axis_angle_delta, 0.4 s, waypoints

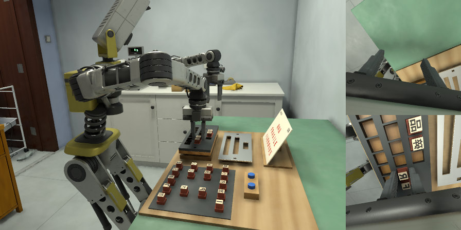R 411 -61 77, 0 0 -100, 100 -8 0, 26. L 455 323 153, 0 0 -100, 70 -71 0, 80. Base. Camera 505 -1027 448, -19 94 -28, 98 18 -5

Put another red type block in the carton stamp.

right position: 0.0 -1.0 2.5; rotation: -0.77 -0.63 -0.10 0.1
base: 0.0 0.0 0.0
